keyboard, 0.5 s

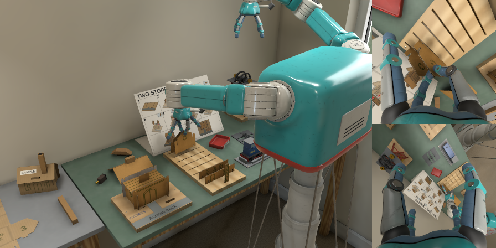R 255 393 1547, 0 100 0, -75 0 -66, 126, tips 0 -73 123, 72 0 123, 0 72 123, -72 0 123. L -29 805 1426, 5 100 -5, 60 -7 -79, 0, tips 0 6 123, 86 0 117, 0 -6 123, -86 0 117. Base. Camera 931, -1 47 88, 100 2 0

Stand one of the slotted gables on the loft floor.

L> a58 r72 s98 i1 q27 j1 index -2 0 1
